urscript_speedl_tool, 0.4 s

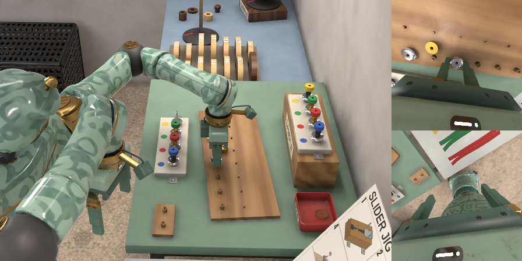R -157 784 780, 0 100 0, -32 0 -95, 110. L 62 978 1158, -1 100 0, 0 0 -100, 31. Base. Camera 1014, 0 61 79, 100 -1 0

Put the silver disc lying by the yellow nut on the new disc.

speedl(in_tool([0.000, 0.000, 0.000, 0.00, 0.00, 0.00]), a=5) # right
rq_move(0) # right
speedl(in_tool([-0.059, -0.093, -0.085, 0.00, 0.00, 0.00]), a=5) # left
rq_move(219) # left
set_base([0.000, 0.000, 0.000])
